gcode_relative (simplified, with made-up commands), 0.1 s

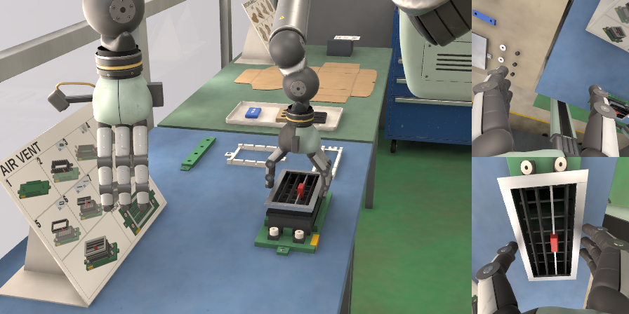R 336 -131 88, 1 -1 -100, -100 -1 -1, 105, tips 0 -64 145, 23 58 147, 0 58 147, -23 58 146. L 479 392 325, -1 1 -100, 34 -94 -1, 126, tips 0 76 145, 23 -74 147, 0 -74 147, -23 -74 147. Base. Camera 110 1113 679, 26 -89 -38, -96 -28 -2

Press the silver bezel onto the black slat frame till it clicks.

T1 G91 G1 X0.0 Y0.3 Z7.0 A0.0 B0.0 C0.0 S119.2
T1 M100 (thumb) 0.0 -1.2 0.0
T1 M100 (index) 0.0 1.9 0.1
T1 M100 (middle) 0.0 1.9 0.1
T1 M100 (ring) 0.0 1.9 0.1
